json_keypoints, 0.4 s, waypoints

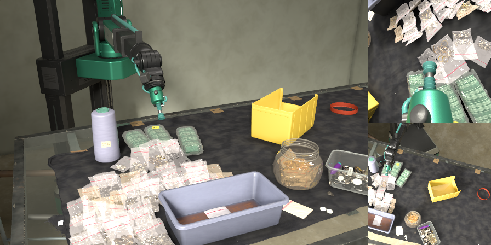R 619 -628 143, 42 -46 -78, -85 -50 -16, 40. Camera 1104 -1575 558, -37 85 -37, 92 39 -2
{"arm": {"points": [568.1, -572.1, 236.5, 644.2, -612.8, 147.9, 593.2, -642.9, 138.2]}}

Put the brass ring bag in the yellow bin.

{"arm": {"points": [614.5, -645.2, 207.7, 656.9, -650.0, 91.6, 603.4, -676.9, 88.6]}}
